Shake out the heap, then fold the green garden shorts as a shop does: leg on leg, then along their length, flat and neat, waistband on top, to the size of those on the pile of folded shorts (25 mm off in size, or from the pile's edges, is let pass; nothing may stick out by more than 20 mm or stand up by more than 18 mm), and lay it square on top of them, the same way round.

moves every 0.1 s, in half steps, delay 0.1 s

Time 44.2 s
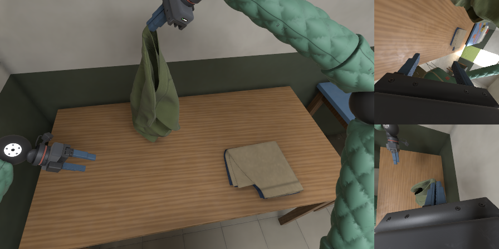C553 R476573386432570520477453585002e623585335 L419666330575565514564424511080e352663205

R516458485e487490495
R474608512e494546540
R494532507e485520519
R532386477e473468475
R514462485e484494496
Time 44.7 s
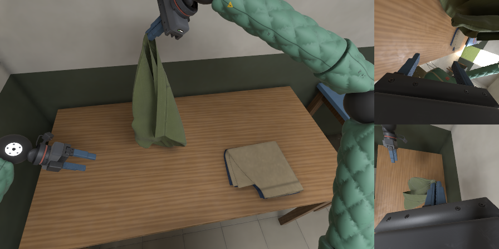C553 R476573388432570519476454586002e622585335 L419667332575565513564424511080e352663205

R468632523e494554548
R463650542e493562554
R486564525e487528526
hold
hold
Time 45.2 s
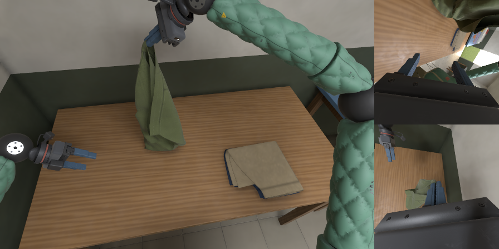C553 R473584392432570519477454586002e623589338 L419668333575565513564424512080e352662206

hold
hold
R503502503
hold
hold
